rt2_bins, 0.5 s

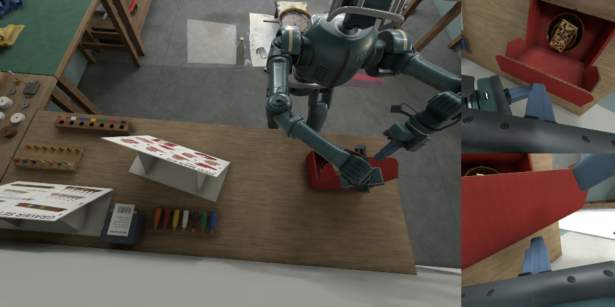R 592 38 215, 0 62 -78, 0 78 62, 0. L 513 64 283, 33 -29 -90, 1 95 -30, 0. Base. Camera 768 -438 906, -38 1 -93, -2 100 2

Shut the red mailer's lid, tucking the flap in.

0 103 130 130 128 128 128 254 120 126 101 126 126 129 255 128 128 128
